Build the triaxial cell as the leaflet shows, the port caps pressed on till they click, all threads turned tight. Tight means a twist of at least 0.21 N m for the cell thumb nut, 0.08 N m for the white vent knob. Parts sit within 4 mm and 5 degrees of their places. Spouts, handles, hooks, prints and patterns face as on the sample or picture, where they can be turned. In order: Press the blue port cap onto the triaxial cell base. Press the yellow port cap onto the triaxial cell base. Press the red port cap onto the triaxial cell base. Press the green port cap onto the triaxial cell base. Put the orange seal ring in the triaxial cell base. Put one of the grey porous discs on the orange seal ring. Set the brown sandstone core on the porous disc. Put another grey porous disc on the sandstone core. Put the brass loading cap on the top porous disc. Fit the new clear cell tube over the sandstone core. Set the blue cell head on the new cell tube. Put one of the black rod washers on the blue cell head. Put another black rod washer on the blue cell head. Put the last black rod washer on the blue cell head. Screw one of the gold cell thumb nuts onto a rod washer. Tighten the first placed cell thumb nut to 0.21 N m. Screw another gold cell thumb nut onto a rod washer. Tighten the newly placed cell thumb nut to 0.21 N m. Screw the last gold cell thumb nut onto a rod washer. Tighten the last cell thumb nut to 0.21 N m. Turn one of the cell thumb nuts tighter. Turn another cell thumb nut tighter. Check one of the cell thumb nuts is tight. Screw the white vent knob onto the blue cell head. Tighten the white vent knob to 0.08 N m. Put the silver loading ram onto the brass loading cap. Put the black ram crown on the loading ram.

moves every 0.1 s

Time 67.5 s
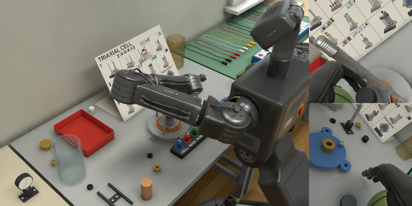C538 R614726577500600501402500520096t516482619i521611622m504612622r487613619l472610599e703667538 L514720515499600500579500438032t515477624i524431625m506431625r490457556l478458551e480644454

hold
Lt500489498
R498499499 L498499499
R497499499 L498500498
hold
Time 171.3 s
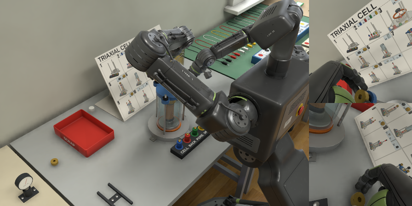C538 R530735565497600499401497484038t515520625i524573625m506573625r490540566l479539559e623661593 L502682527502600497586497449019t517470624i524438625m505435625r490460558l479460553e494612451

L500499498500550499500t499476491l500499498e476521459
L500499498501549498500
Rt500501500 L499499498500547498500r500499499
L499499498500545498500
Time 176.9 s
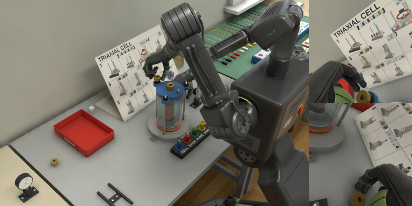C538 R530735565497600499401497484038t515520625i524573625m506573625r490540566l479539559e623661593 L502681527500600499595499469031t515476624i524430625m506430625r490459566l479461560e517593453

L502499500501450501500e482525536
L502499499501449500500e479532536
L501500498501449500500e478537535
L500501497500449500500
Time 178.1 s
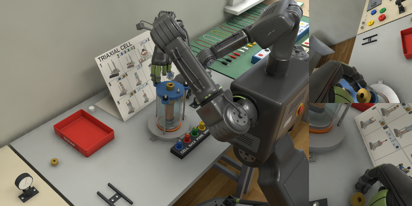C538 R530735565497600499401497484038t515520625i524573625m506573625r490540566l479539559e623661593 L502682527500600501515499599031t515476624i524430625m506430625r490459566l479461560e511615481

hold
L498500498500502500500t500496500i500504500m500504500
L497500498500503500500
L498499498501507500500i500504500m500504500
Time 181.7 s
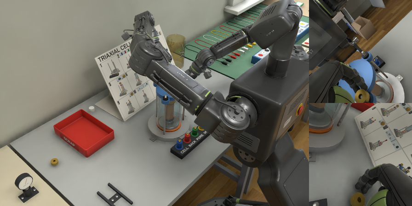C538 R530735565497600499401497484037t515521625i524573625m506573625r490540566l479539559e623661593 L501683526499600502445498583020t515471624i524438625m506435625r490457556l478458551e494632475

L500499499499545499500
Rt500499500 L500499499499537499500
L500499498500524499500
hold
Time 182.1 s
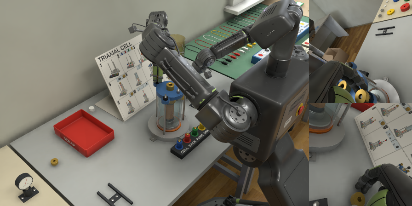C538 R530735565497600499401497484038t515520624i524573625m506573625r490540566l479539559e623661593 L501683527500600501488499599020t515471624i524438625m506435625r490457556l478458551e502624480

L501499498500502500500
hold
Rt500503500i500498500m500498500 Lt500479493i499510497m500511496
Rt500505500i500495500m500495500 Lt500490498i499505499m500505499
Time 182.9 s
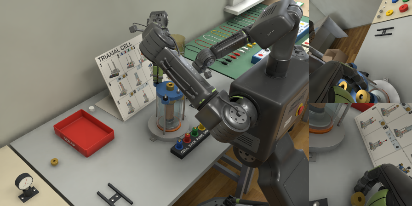C538 R530735565497600499401497484024t515526625i524566625m506566625r490540566l479539559e623661593 L501682527500600501489499599028t515475624i524434625m506431625r490457556l478458551e503624480

Rt500505500i500495500m501495500 L500496498t500507500m500494500r500502506l501503503
Rt500501500i500499500m501500500 L499492498500499500500t500504500m500497500r500501504l500502504
Rt500506498i500498499m500498499 L498487497500498500500r500503504l501501506
Rt501511497i499497499m499496498r500500497l500500498 L490490492500490501500r500502504l501501505e504490496
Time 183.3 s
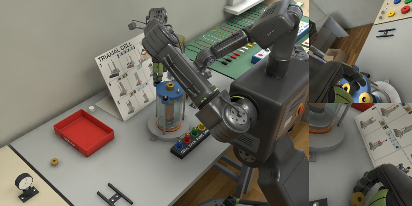C538 R530735565497600499401497484022t515527625i524565625m506565625r490540566l479539559e623661593 L501678526500600501485499599039t515480624i524427625m506427625r490460561l478460556e505621480

Rt501513496i499495498m499494497 L479499485500479501500e488502488
Rm500494498r500500497l501500497 L471507480501471501500l500500502e473515481
Rt501511497i499494498r500500497 L468512478501469500500r500500502e467523476
R499497498r500500497l501501498 L468514478500469500500l500500501e471522476
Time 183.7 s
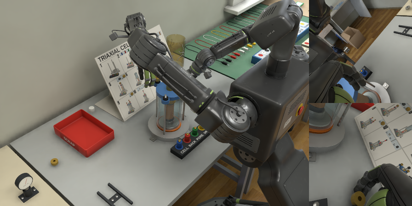C538 R530735565497600499401497484021t515528624i524565625m506565625r490540562l479539556e623661593 L488682518499600501445499584039t515480624i524427625m506427625r490461565l478461559e495625471

R500495499i499494499r500500497l500500498 L469514478500469501500r500499501e476518476
R501490500 L470514478500469501500r500499501e477519474
R501484499r500501497l500500498 L471513478500469501500e480517473
R501473494500495500500 L470514478500469501500e483516473
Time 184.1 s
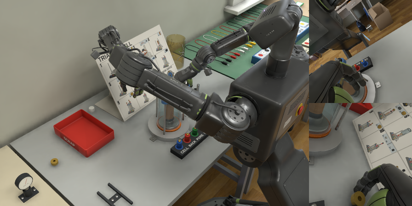C538 R530730565497600499401497484021t515528624i524565625m506565625r490541559l479540554e624659593 L474689508498600500413498549038t515480624i524427625m506427625r490460566l478461559e485632459

R503461489500489500500 L469514478500469501500e484519472
R505455482500481500500r500501498l500501498 L469514478500469501500e486518473
R507454476499474500500 L469514479500469501500
R508454474499470500500 L470514479500469501500
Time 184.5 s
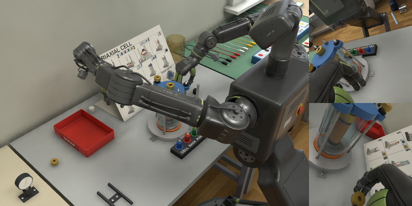C538 R532711557497600499411497454021t515528624i524565625m506565625r490542557l478541552e626651593 L460695499498600499400498503038t515480624i524427625m506427625r490460566l478461559e480640447

R508454474499468500500r499501499l500501499 L470513479500469501500
R508455473499468499500 L470513479500469501500
R507456472499469499500 L470514480500469501500e495518474
R506457471499469499500 L470514480500469501500
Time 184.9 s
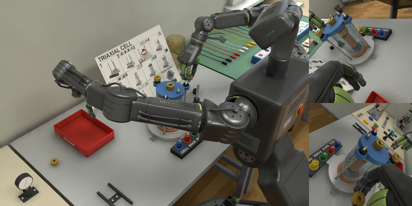C538 R536692545498600498442497419021t515528624i524565625m506565625r490542556l478542551e621648592 L447702490499600498410498457038t515480624i524427625m506427625r490460566l478461559e477646435

R504458471499469499500 L470514479500469501500
R501462470499468499500e463488491 L470513479500469502500e498514476
R498467469499468499500e457487487 L470513479500469502500e500513477
R490476467499470499500e450491483 L470513479500469501500e502509481
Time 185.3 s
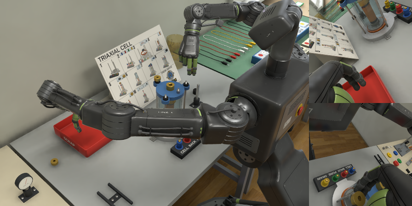C538 R535676531500600497486497401021t515528624i524565625m506565625r490542556l478542551e606642588 L433708480499600497440497420038t515480624i524427625m506427625r490460566l478461559e476652424

R482487465499472499500e444496477 L470513480500469501500
R483499472499479499500e455501479 L470513480500469501500
R490507484500488500500 L471514480500469501500
R498507494500495500500 L472513480500469501500
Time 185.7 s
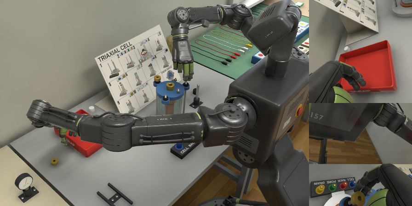C538 R529677520501600497513497401021t515528624i524565625m506565625r490542556l478542551e588642580 L419715470501600497484497401038t515480624i524427625m506427625r490460566l478461559e477655417

L472511481500469501500
R502500501 L473512481500471501500
L474512482500473501500
L481513486499479501500
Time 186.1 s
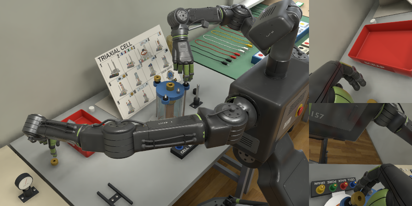C538 R529677520502600497513497401021t515528624i524565625m506565625r490542556l478542551e587643580 L407721462501600498526498404038t515480624i524427625m506427625r490460566l478461559e478658413

L490514492499488501500
L497509498
L501502501500499501500
hold
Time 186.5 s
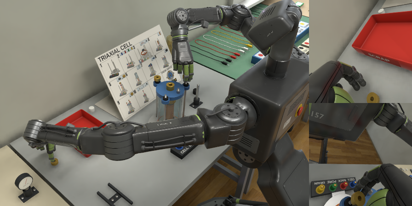C538 R529677520502600497513497401021t515528624i524565625m506565625r490542556l478542551e587643580 L405725461501600497533497406038t515480624i524427625m506427625r490460566l478461559e478660413

L502498499
hold
hold
L502498501
R503499501 L504498502
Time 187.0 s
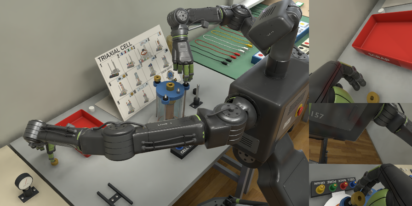C538 R529677520502600497513497401021t515528624i524565625m506565625r490542556l478542551e587643580 L405725460501600497533497406038t515480624i524427625m506427625r490460566l478461559e478660413

L504497502
hold
hold
hold
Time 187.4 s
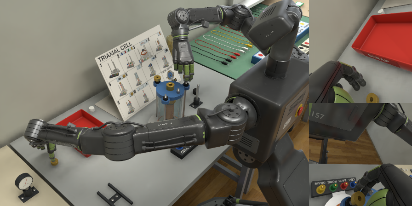C538 R529677520502600497513497401021t515528624i524565625m506565625r490542556l478542551e588643580 L405724461501600497533497406038t515480624i524427625m506427625r490460566l478461559e478660412

R501500500500499502500 L502504500501500500500
R502502500501499504500 L502511500502500501500
R502505500 L501517499502500502500
R502507500500500502500 L501520499502500502500
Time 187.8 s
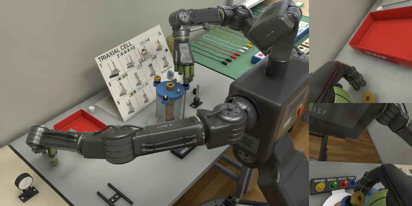C538 R529679520498600498514498401021t515528624i524565625m506565625r490542556l478542551e588643581 L405730461499600500533500406038t515480624i524427625m506427625r490460566l478461559e478662412

R501508500500500501500 L502517500502500501500
R501507501 L502511500
R502504500 L502504500
hold
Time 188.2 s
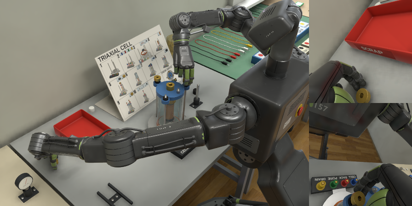C538 R529682520497600498514498401021t516528624i524565625m506564625r490542556l478542551e589645581 L405735461499600501533501406038t515480624i524427625m506427625r490460566l478461559e478666413

hold
R501500500500506500500t501517495i499490497m499491496
R501500500500512500500t502524493i498487496m499487495e509495504
R502500500501521501500t502524492r500501500
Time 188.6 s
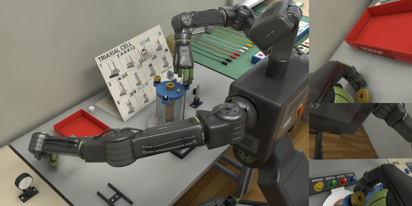C538 R529682520497600498501498400019t515529624i524564625m505563625r490542556l478542551e591644582 L405735461499600501533501406038t515480624i524427625m506427625r490460566l478461559e478666413

R502500500501531501500t502524492
R502500500501541501500i498487496e529481507 L501499500
R501500500501547501500
R501500500501546501500e528465497
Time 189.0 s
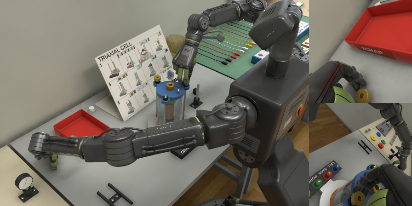C538 R529681520497600501443499418019t515529624i524563625m505563625r490543556l478542551e603636586 L405735461499600501533501406038t515480624i524427625m506427625r490460566l478461559e478666413

R502500500500543501500
R501500500500541501500e515453481
R501500500500539500500
R501499500501538500500e501453469
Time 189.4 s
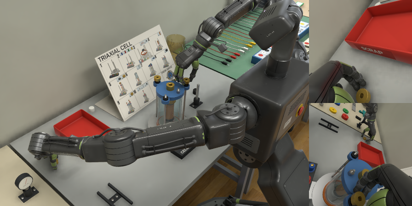C538 R530682520498600501407498463019t515529624i524563625m505563625r490543556l478542551e611617579 L405735461499600501533501406038t515480624i524427625m506427625r490460566l478461559e478666413

R501499500501538500500
R501499500500540501500
R501499501500542501500e485469461
R501499501500546501500
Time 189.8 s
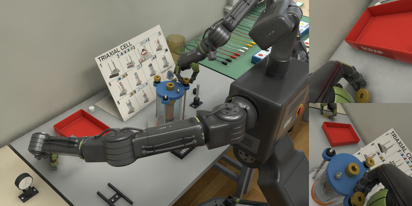C538 R530682519500600502402499522019t515529624i524563625m505563625r490543556l478542551e607601563 L405735461499600501533501406038t515480624i524427625m506427625r490460566l478461559e478666413

R501499500501550501500
R500499500501552501500e463492463
R500499500501553501500
R500499501500552501500e464502465
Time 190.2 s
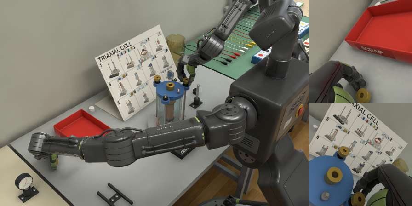C538 R530683519501600501447499585019t514528624i524563625m505563625r490543556l478542551e594596546 L405735461499600501533501406038t515480624i524427625m506427625r490460566l478461559e478666413

R500499500501552501500e460516481
R500500500501552500500t504526491m500490495e455533501
R499501500500552500500e456543512
R500501500500552501500e460549516
